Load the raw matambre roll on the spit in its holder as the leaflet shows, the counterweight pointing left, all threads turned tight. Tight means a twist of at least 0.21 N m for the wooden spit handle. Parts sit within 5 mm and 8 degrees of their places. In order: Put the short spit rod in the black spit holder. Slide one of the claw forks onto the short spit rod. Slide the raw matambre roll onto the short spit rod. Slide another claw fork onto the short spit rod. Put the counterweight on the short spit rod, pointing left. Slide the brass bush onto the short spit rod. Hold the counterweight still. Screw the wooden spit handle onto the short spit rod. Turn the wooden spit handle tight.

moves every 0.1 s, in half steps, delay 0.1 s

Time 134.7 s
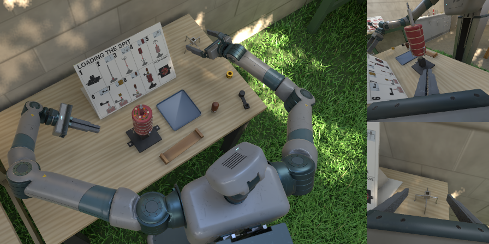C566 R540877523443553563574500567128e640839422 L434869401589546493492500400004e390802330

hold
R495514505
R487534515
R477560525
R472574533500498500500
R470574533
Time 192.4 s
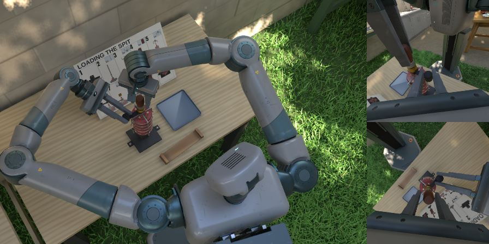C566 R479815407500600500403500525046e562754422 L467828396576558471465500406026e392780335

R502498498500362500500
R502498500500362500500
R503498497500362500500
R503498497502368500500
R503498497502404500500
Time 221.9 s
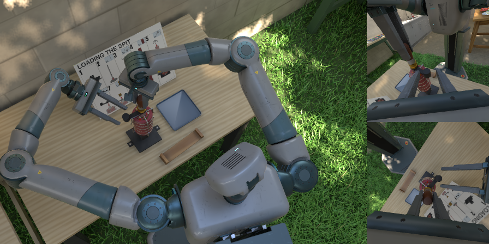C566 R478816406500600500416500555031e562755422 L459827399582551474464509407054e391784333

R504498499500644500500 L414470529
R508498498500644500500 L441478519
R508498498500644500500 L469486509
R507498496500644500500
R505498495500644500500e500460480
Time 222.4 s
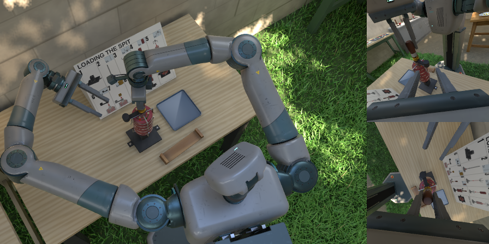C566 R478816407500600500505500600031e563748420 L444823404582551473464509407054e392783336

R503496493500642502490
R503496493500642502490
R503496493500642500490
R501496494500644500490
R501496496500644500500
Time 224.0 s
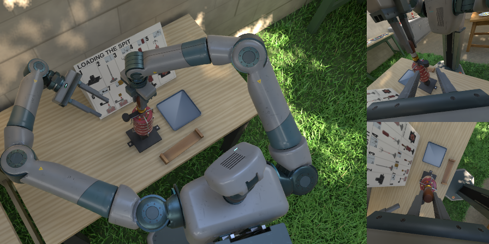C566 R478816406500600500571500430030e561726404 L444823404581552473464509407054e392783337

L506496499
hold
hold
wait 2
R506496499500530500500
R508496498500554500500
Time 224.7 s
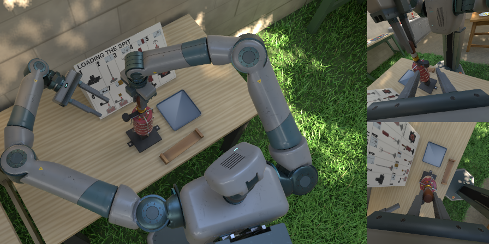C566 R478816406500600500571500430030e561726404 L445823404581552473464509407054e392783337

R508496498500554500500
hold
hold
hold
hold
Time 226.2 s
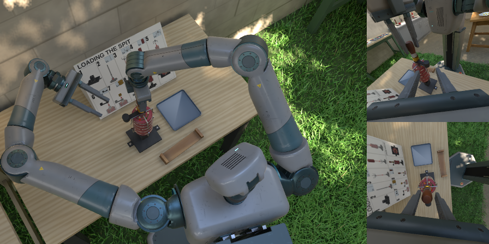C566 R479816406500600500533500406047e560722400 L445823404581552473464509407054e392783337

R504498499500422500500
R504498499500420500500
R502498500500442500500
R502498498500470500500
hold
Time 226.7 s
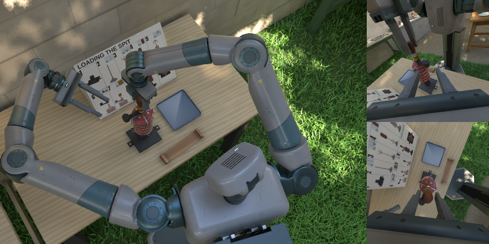C566 R478816406500600500572500430047e562726405 L445823404581552473464509407054e392783337

R503498497500498500460
R504498499500500500460
R504498499500500500469
hold
hold
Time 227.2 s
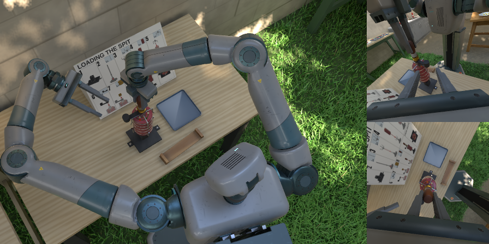C566 R478816406500600500575500433030e562727405 L445823404581552473464509407054e392783337

hold
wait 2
R504500499
hold
hold
R504500499500530500500
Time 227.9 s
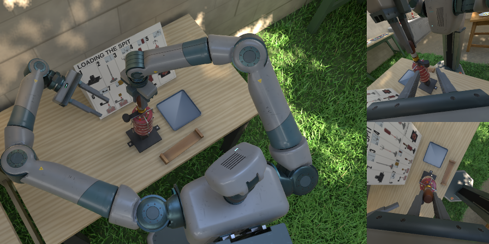C566 R478816406500600500575500433030e562727405 L445822404581552473464509407054e392783337

R504500499500558500500
R504500499502582500500
R505500497500586500500
R505500497500562500500
R505498497500534500500
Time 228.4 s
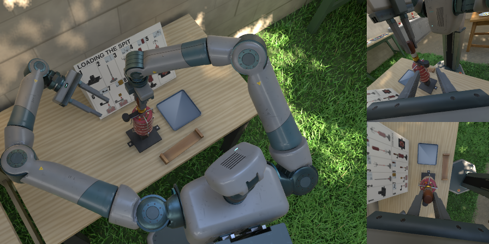C566 R478816407500600500545500411031e560723401 L445823404581552473464509407054e392783337

R505498497
hold
hold
hold
R505498497500502500531
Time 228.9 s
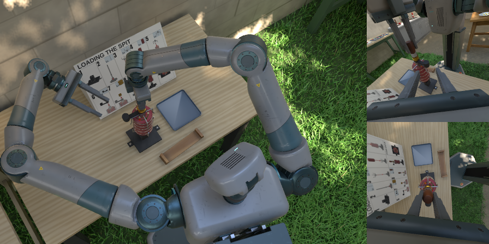C566 R478816407500600500532500405031e560722400 L445823404581552473464509407054e392783337

hold
R503498497
hold
R502496498
R502476498
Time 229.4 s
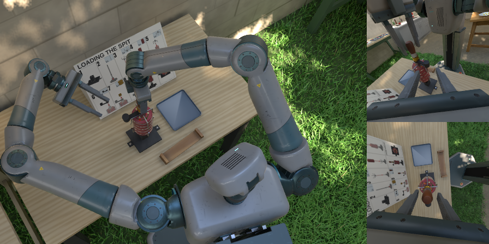C566 R479816406500600500532500405062e560722399 L445822404581552473464509407054e392783337

R503450497
R505420493
R506404482
R509410457
R512430430
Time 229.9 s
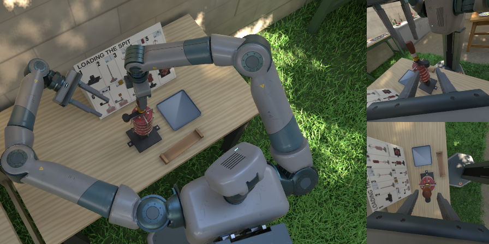C566 R479803405500600500532500405062e563716395 L445822404581552473464509407054e392783337

R514454421
R512472430
R509486457
R506494478
R505498493
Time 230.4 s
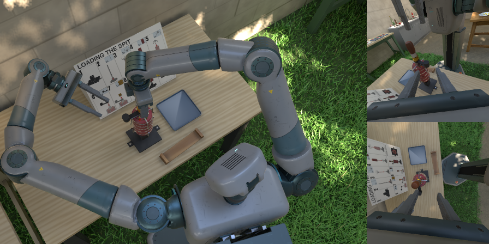C566 R481795392500600501532501405062e565710389 L445822404581552473464509407054e392783337

hold
hold
hold
hold
hold
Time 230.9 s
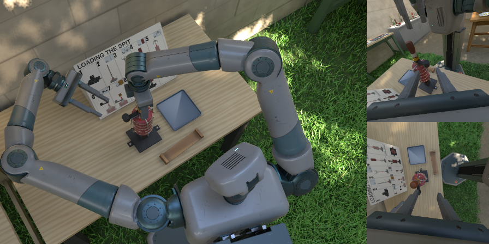C566 R481795391500600500532500405062e565710389 L445823404581552473464509407054e392783337

hold
hold
hold
hold
hold
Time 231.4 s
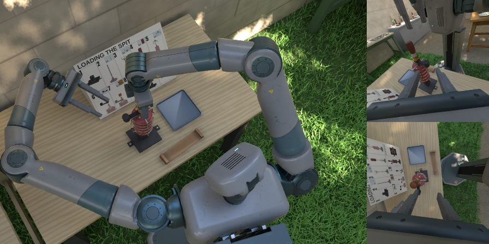C566 R481795392500600500532500405062e565710389 L445823404581552473464509407054e392783337

done
